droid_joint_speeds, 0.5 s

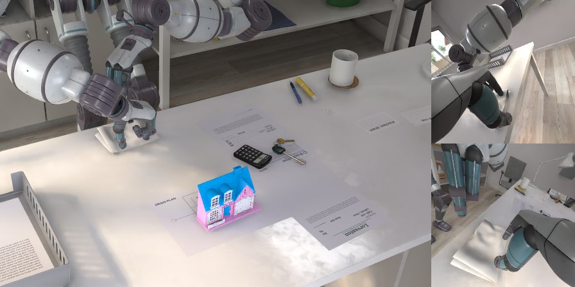R joints 88 44 -67 80 107 -78 -65, 718 -195 22, -18 1 -98, -8 100 2, 31, tips 21 22 153, 22 94 155, 9 54 93. L joints 72 22 -64 120 31 -69 27, 575 -182 85, 10 -16 -98, -60 78 -19, 32, tips 21 -22 153, 22 -94 155, 9 -54 93. Torso joints 409. Camera 2104 -780 1106, -69 42 -59, 49 87 5

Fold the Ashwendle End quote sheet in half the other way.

[-0.09, 0.12, 0.02, 0.24, -0.01, 0.09, 0.18, 0.74, 0.000, 0.000, 0.000, 0.000, 0.000, 0.000, 0.000, 0.000, 0.000, -0.34, -0.04, 0.17, 0.15, -0.47, -0.11, 0.57, 0.73, 0.000, 0.000, 0.000, 0.000, 0.000, 0.000, 0.000, 0.000, 0.000, 0.000]
